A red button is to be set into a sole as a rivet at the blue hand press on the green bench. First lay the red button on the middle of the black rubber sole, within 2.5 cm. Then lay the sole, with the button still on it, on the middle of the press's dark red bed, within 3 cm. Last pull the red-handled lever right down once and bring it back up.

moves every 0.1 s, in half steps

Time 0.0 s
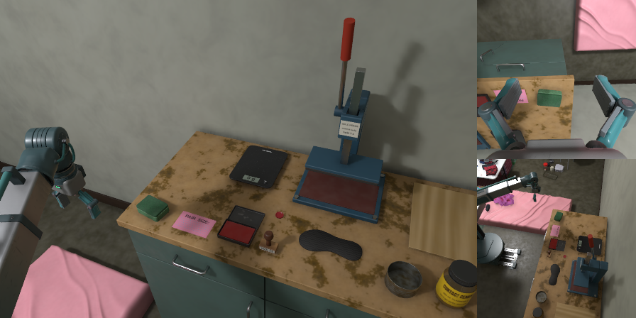C539 R386669412500600500409500541096e386618388

hold
B505500500
B516500500
B532500500
B547500500
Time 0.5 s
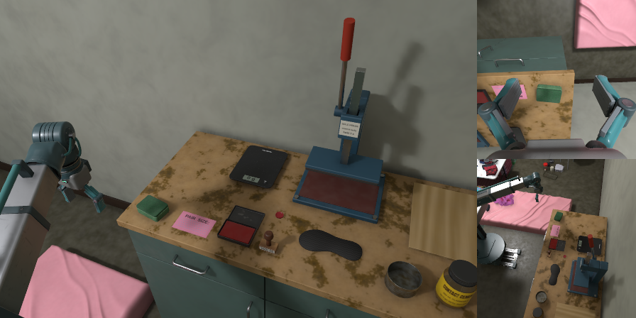C539 R389669419500600500409500541096e389618393

B557500500
B559500499
B555500499
B546500500
B532500500
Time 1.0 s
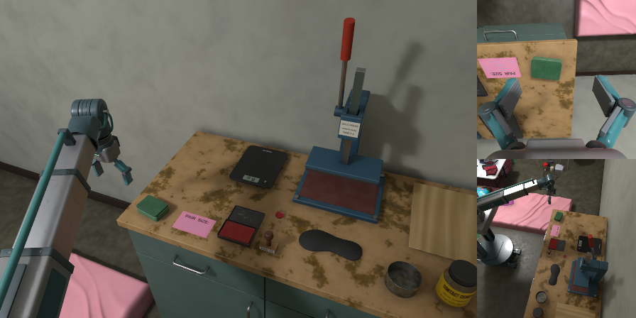C539 R401670445500600500409500541096e400618419

B516500500
hold
hold
hold
hold
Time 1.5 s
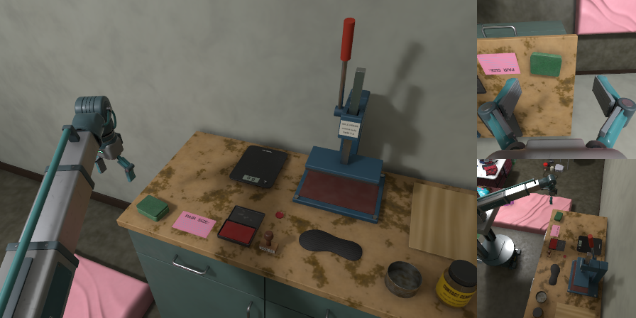C539 R402669447500600500409500541096e402618422

hold
hold
R516504500500500500460
R537508500500500500460
R573518498500500500460
R602524499500500500460
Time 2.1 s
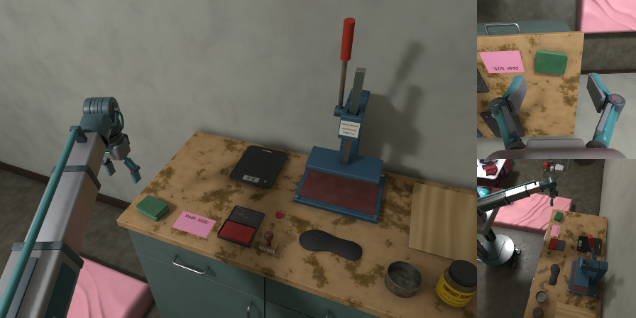C539 R407670447500600500409500541083e406619422

R626530498500500500461
R637532498
R642532498
R644532498
R643532499
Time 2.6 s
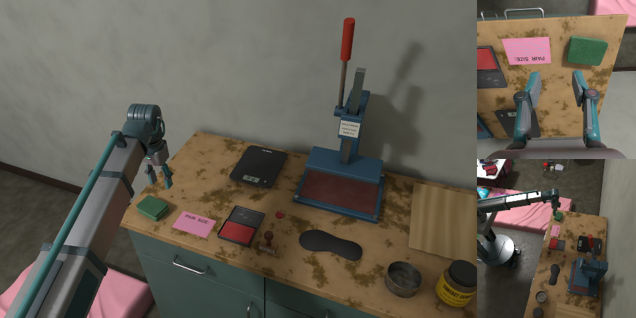C539 R436677446500600500409500541044e429624422

R644534498
R642534498
R643532497
R643532499
R644534498
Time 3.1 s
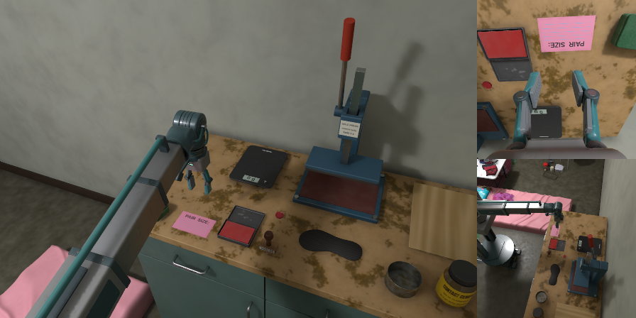C539 R465684446500600500409500541044e454630422

R643534499
R643532497
R642532498
R644534498
R644534498
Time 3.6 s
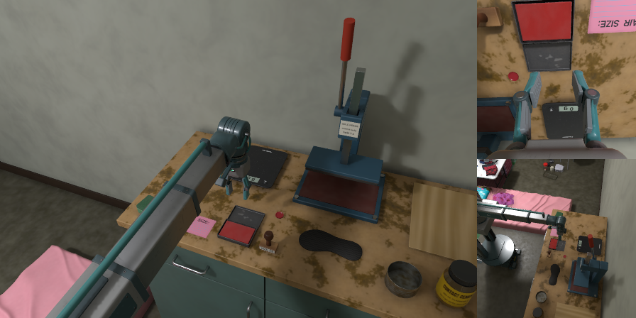C539 R494691445500600500409500541044e479636423

R643532499
R637532498
R626528498
R600524498
R574516499
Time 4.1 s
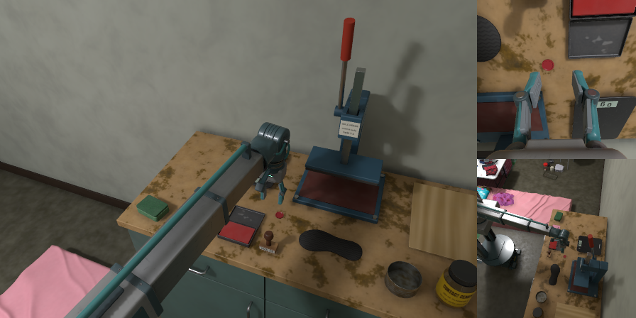C539 R519696445500600500409500541044e504641424

R542510499
hold
hold
hold
R502512504
R507528508
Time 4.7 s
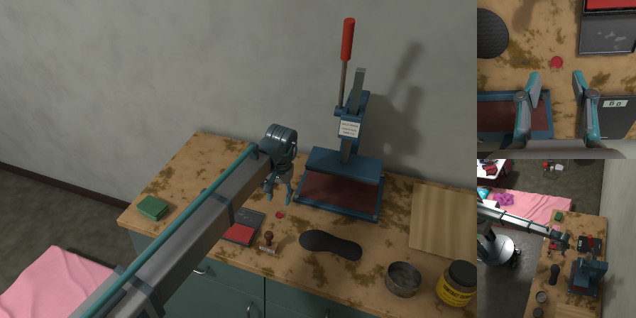C539 R523698445500600500409500541044e508642424

R510558515
R514580520
R513590517
R511586513
R505568507
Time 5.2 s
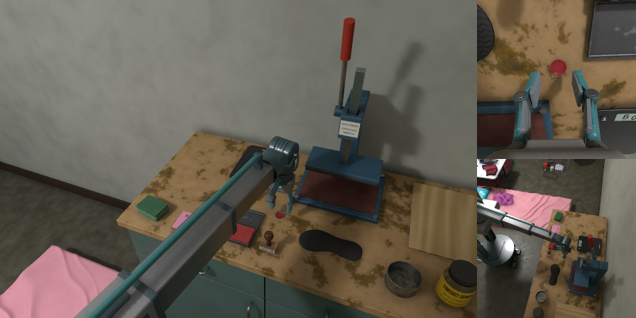C539 R525712448500600500409500541044e511655428

R502548504
R499526502
R500512500
hold
hold
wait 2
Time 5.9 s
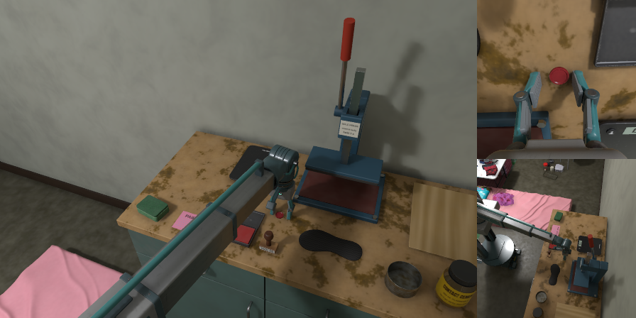C539 R525718448500600500409500541044e511660428

R500502500
R500506500
R500512500
R499516502
R500500500
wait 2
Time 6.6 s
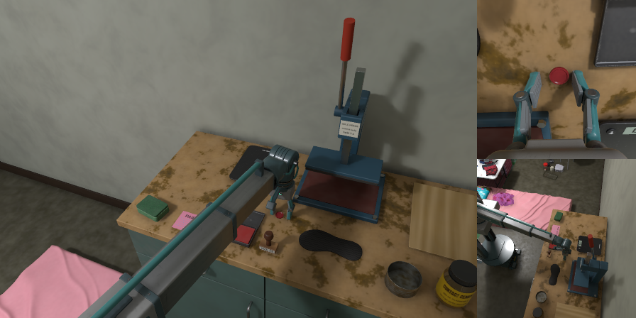C539 R525718448500600500409500541044e511660428

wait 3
R498500499
R498498499500500500490
R498498499500500500476
hold
hold
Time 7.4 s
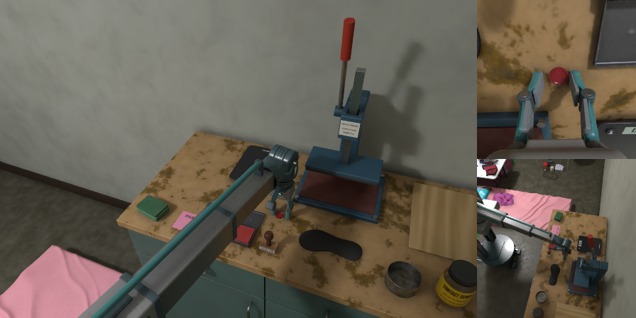C539 R525718448500600500409500541037e511660428

hold
hold
hold
R500500500500500500492
R500498500
R500492500
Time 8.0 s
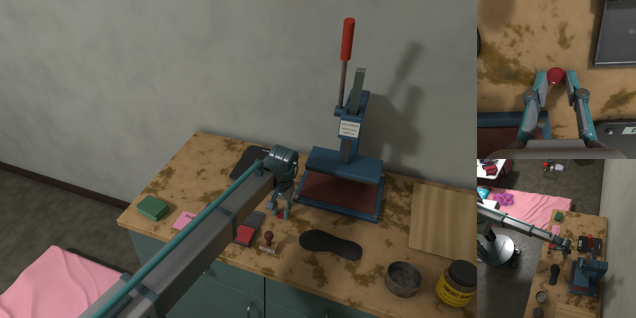C539 R525718448500600500409500541026e511660428

R500484500
R500472500
R500466500
R500472500
hold
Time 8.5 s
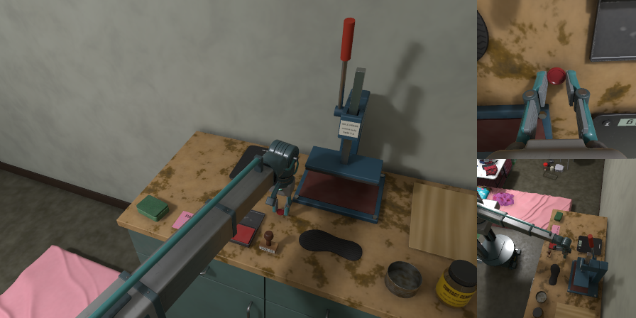C539 R525713448500600500409500541026e511656428

hold
hold
hold
R508498493500492500500
R521498484500484500500
R541496466500468500500
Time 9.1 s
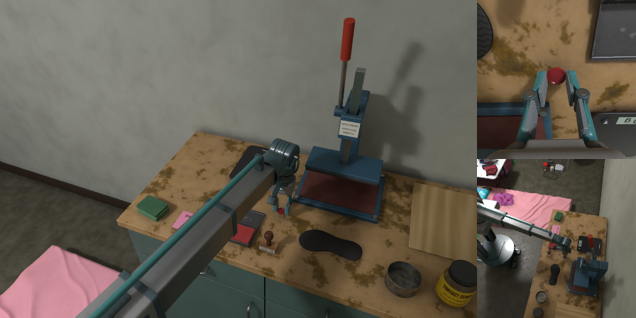C539 R526712447500600500407500538026e511655427

R558496451500456500500
R573494438500444500500
R578494432500440500500
R583494428500436500500
R583494428500436500500
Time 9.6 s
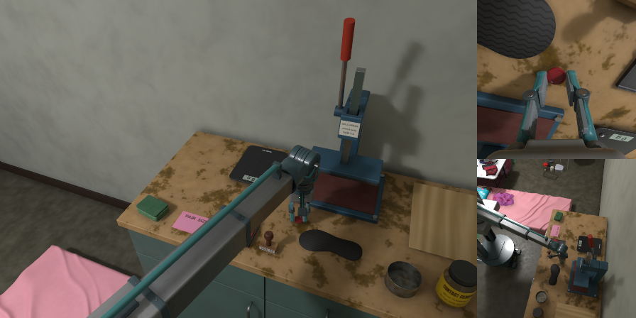C539 R540711436500600500400500503026e523654417

R583494428500434500500
R583496428498436499500
R579498430498438499500
R573504438500440500500
R558514451500448500500
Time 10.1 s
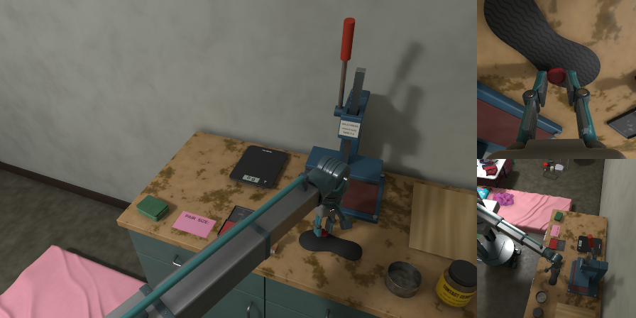C539 R556710421500600500408500460026e538653404

R542528464501456498500
R524532479501470498500
R510530490500480500500
R505520496500490500500
R503514499500494500512
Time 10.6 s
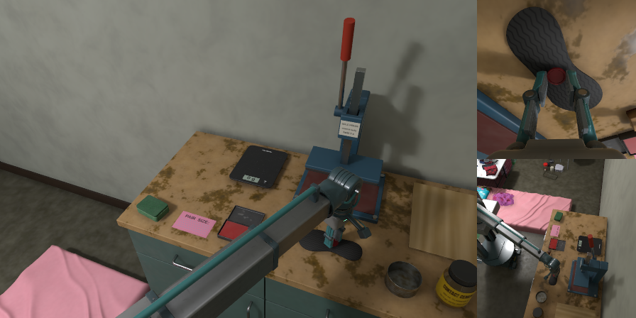C539 R561715417500600500420500441026e543658400

hold
hold
hold
hold
hold
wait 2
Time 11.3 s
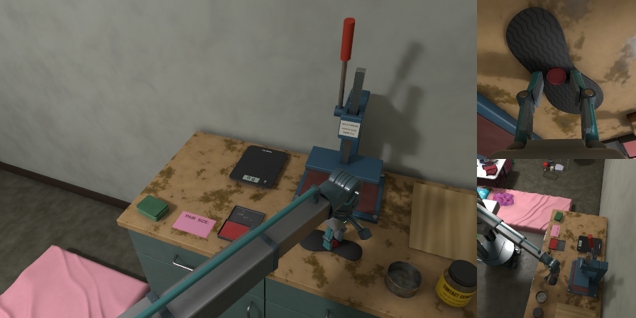C539 R561716417500600500420500440039e543659400

R500486500497498498500
R497472501491492492540
R490456501479484481540
R481452505467474469540
R472458509458470460540
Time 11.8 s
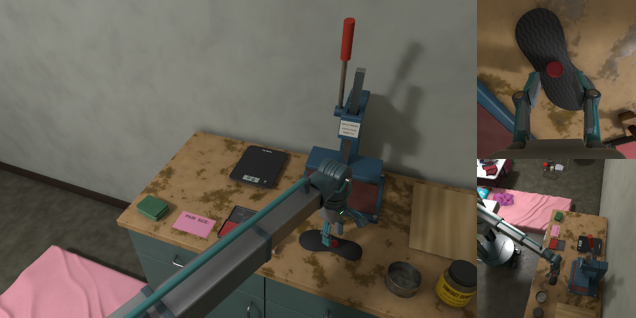C539 R560711417508599492425501434047e538654404

R466470511454466455540
R464482511454466451537
R461486512455466446500
R460488514458466444500
R461488517462468441500
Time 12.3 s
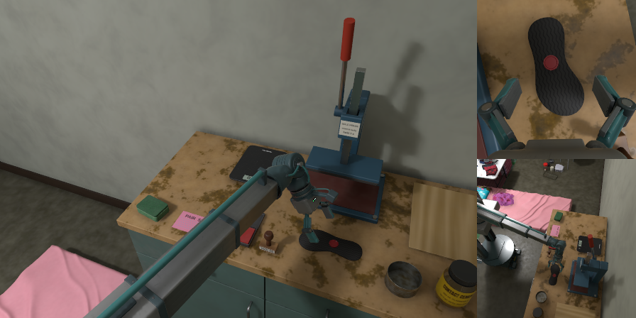C539 R552706419549581467444500417096e512658417

R463490516467468444500
R467490513472472449500
R475490511479478460500
R482494508485484470500
R490496506
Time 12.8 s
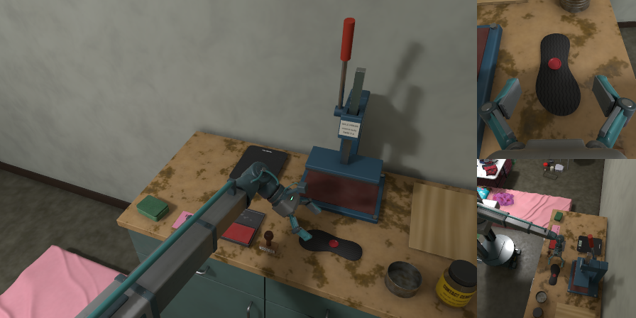C539 R547704422575557466459500409096e492669420

R495500501496496491500
hold
R500500500
hold
hold
R501508498
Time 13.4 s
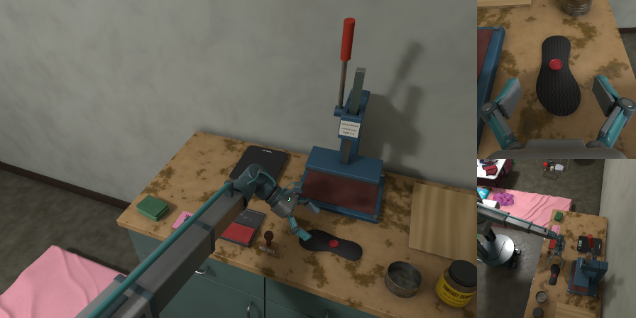C539 R546704422577554466460500408096e490671420

R502520497
R505538496
R506552497500502500500
R506558497
R504556498
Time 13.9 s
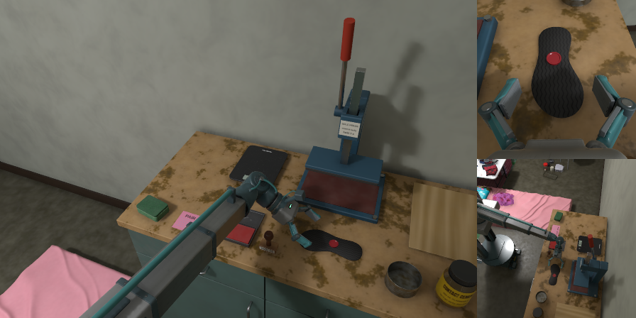C539 R547713421577554466459500409096e491677420

R501542498
R500530500
R500518500
R500512500
hold
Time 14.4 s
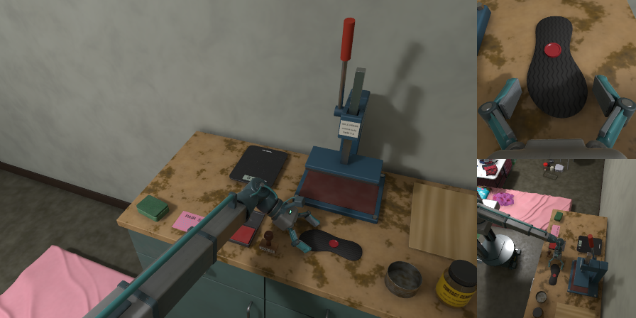C539 R547718421577554466459500409096e491683420

hold
R500500500500500500474
hold
hold
hold
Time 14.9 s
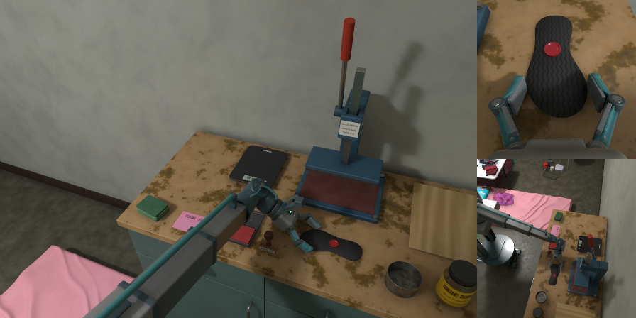C539 R547718421577554466459500409083e491683420

hold
hold
hold
R500494500
R500486500
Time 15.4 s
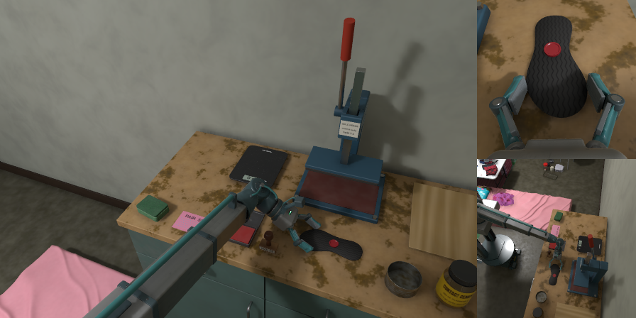C539 R547718421577554466459500409082e491683420

R500472500
R500462500
R500460500
R500466500
R500478500
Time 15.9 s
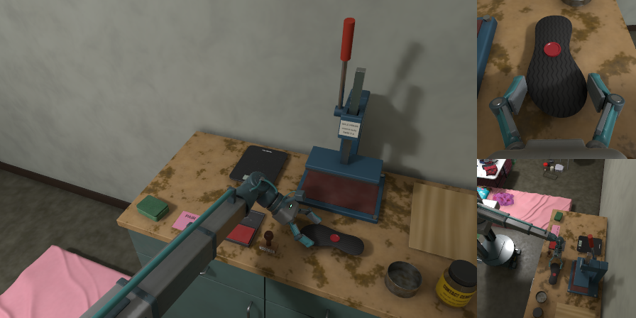C539 R547712421577554466459500409082e491677420

R500488500
hold
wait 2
R501500510
R504500525
R507500548
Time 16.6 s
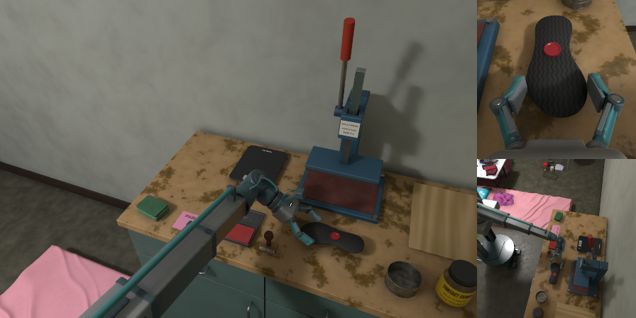C539 R548710422577554466459500409082e491676421

R510500570
R515500587500498500500
R516500597
R517500600
R518500601500498500500
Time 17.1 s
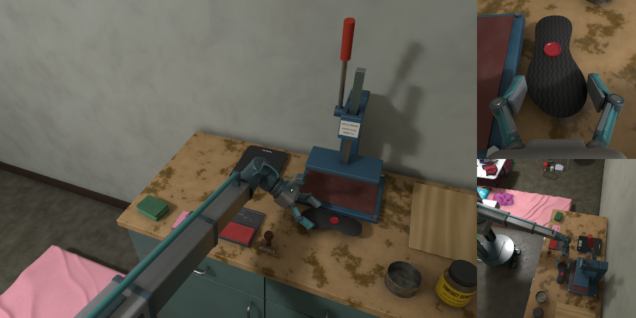C539 R550710439577554466460500409082e494676436

R521500600
R527500598
R532500597
R536500594
R538500591
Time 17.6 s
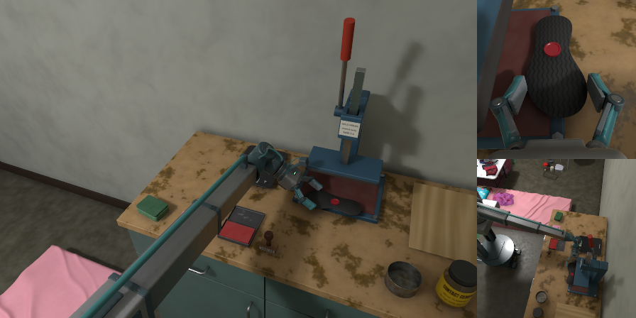C539 R556710458577554466460500408082e500676456

R537500584
R531502571
R524506558
R517510542
R512510528
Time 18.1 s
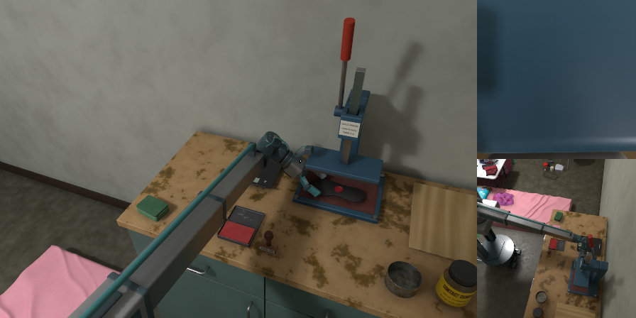C539 R562711472577554466460500408082e506677470

R507510516
R503508506500500500514
R501506503
hold
hold
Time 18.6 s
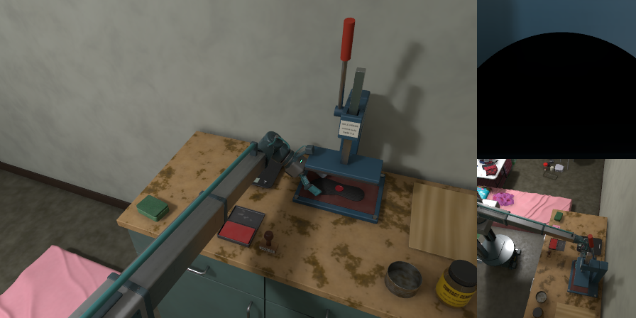C539 R563713474577554466460500408087e507679472

hold
hold
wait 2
R500490500
R499482497
R496480491
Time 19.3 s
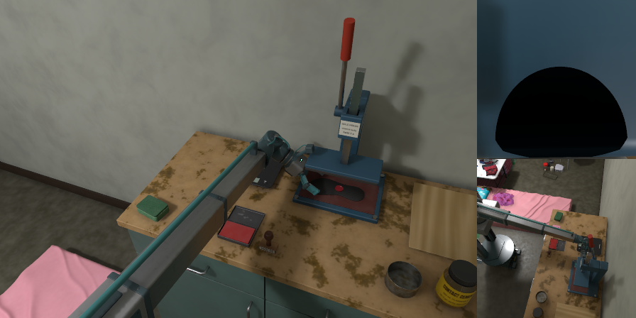C539 R563711474577554466460500408096e507678472

R491488479
R482496460
R473500438500500500474
R464500415503500499500
R457498399
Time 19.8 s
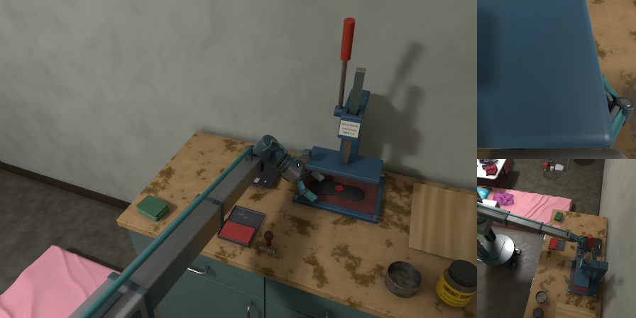C539 R559710466577554467460500408094e503676463

R453496390506500497500
R453488390508500493500
R461462411511502488500
R472436436513502485500
R486428464512502484500
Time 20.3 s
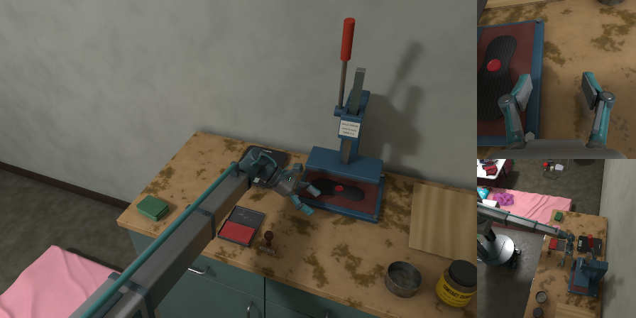C539 R550704446580551470460509409070e493673442

R494440483508502486500
R497464494
hold
hold
hold
hold
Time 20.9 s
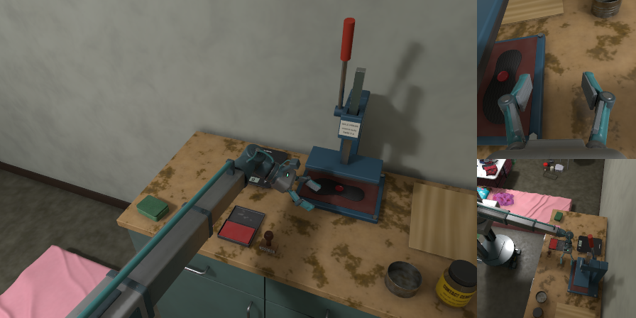C539 R549698444583548471460514409070e490668439

R497480501499500497492
R494454503501500494500
R487410506500502488500
R481374510499502486500
R475348511498504483500
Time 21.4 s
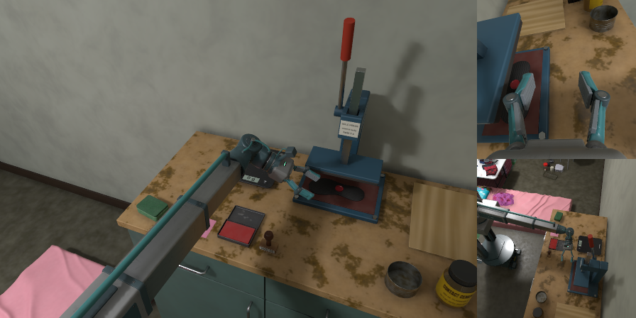C539 R548687445585544470460515410062e488660440

R472334512499504481500
R473328510499504481500
R473326510499504478500
R474326513499504478500
R473326515499504478500
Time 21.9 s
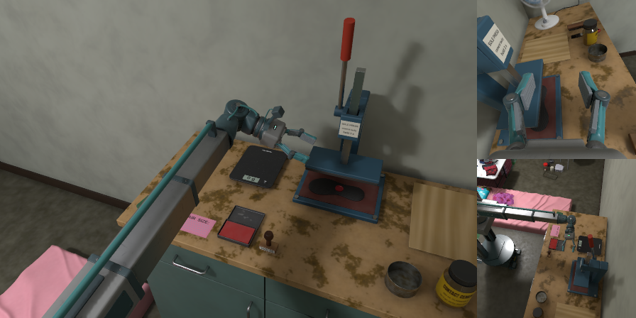C539 R542649448589531468460521411062e481636443

R477326517498504480500
R480326519499504481500
R489326528498504483500
R497330537500504484500
R512334551498502487500
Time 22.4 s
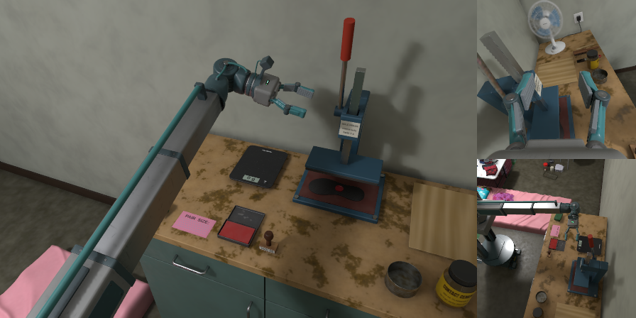C539 R539617452591522465461524411062e477611449

R523340564499502490500
R539350577
R552362585
R579384580499500497500
R602408563
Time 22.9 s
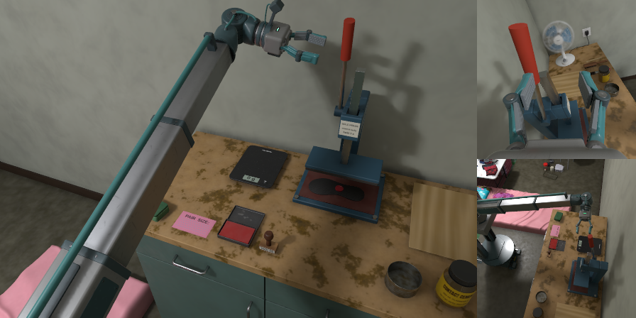C539 R547588467592518464461526412062e485585465

R613450532
R609484507
R587506490
R563512487501500498460
R535508490501500498460
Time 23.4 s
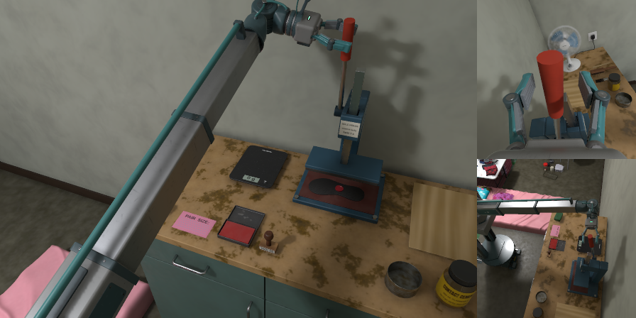C539 R567583469592517464461526412062e503581469

R516504496500500500460
hold
R502502501500500500462
hold
hold
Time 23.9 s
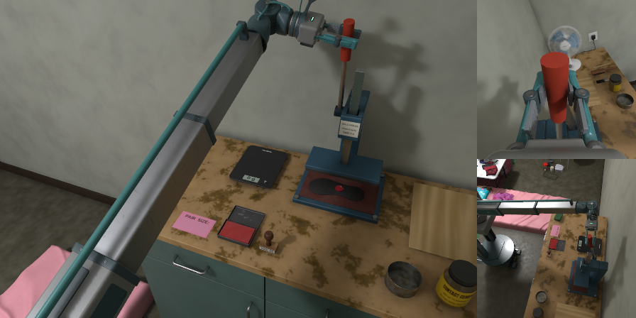C539 R569583469592517464461526412025e505581468

hold
hold
R500502500500500500493
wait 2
R495504488505500499500
R489510475512500495500
R480518454521500491500
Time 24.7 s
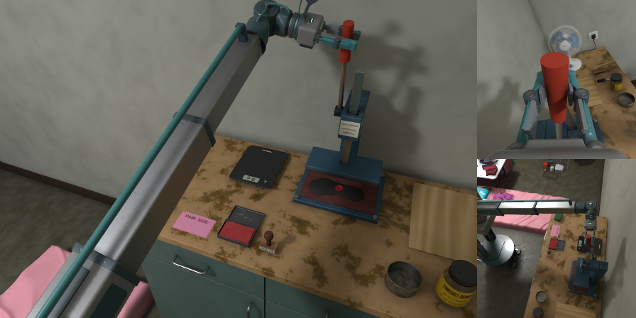C539 R568584467592517465461530413025e504582467

R473526438528500488500
R468538424537500484500
R462550414542500483500
R461560408546500480500
R460570410547500479500
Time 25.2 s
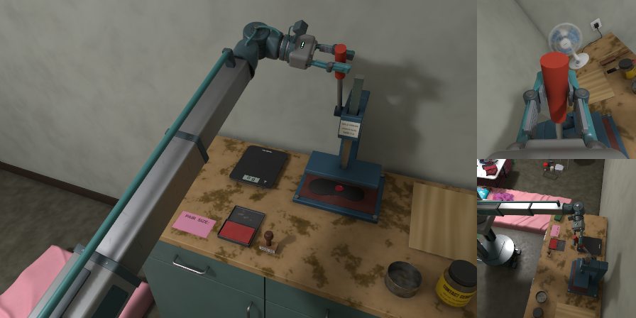C539 R561592451594514469467556424025e497590450

R462578414547500479500
R465584420547500479500
R467590426546500480500
R470596432546500480500
R473602438548500481500
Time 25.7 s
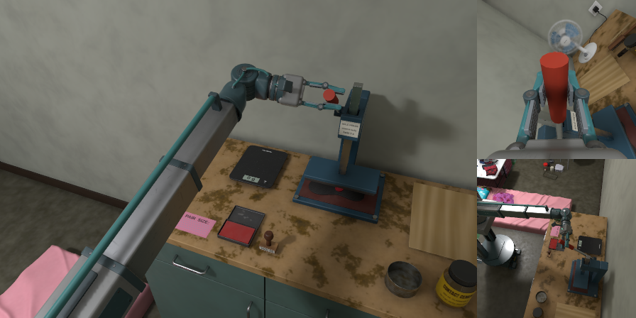C539 R554609435596509473477582448025e488607431

R476606445548500481500
R479610453548500481500
R482614460548500481500
R486618469548500481500
R489620475548500481500
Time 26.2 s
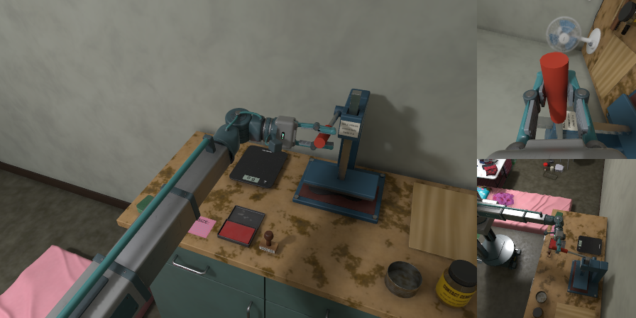C539 R550628427597504475490596475025e483629419

R493622484548500481500
R496620491546500480500
R499606497539500483500
R501588503533500487500
R501566505524500491500
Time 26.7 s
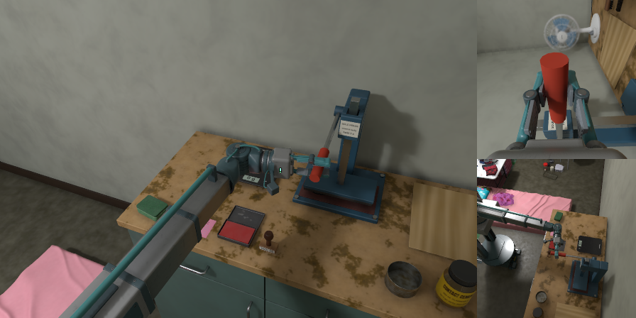C539 R549652424597498476504600507025e481652416

R501548505517500494500
R501534505514500496500
R501524503508500498500
R501514503
R501514503
R501514503504500500500
hold
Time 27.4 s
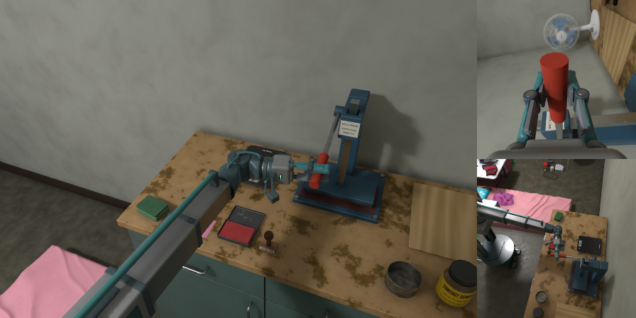C539 R549656425597496476507599514025e482658417

hold
R500498500498500503500
R498480499492500507500
R498454496480500511500
R498426496469500514500
R500406500462500518500
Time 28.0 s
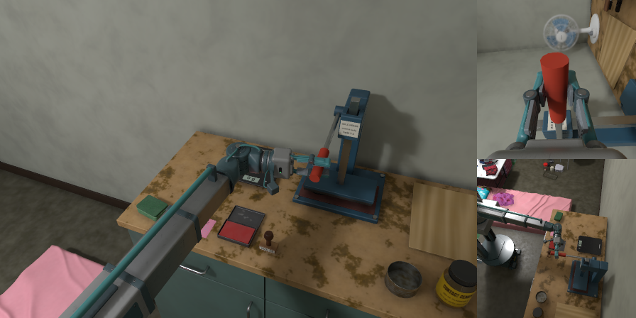C539 R549649424597499476502600503025e481651416

R501394505457500519500
R505386515454500520500
R509382521453500521500
R513384530451500520500
R516386537451500520500
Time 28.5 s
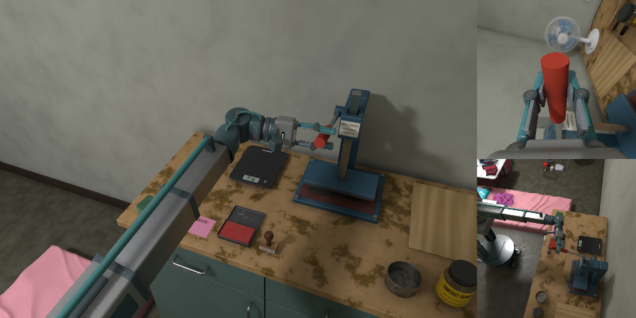C539 R550626427597506475487595471025e483629419

R520388546451500520500
R523392552451500520500
R525396561451500520500
R528402567451500520500
R532408573451500520500
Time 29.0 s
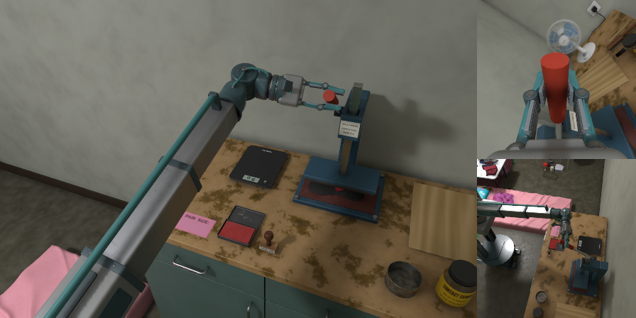C539 R555605438595512472474577442025e488607431

R533414579451498520500
R537420584451498520500
R539426589451498520500
R542434596451498520500
R543442598452498519500
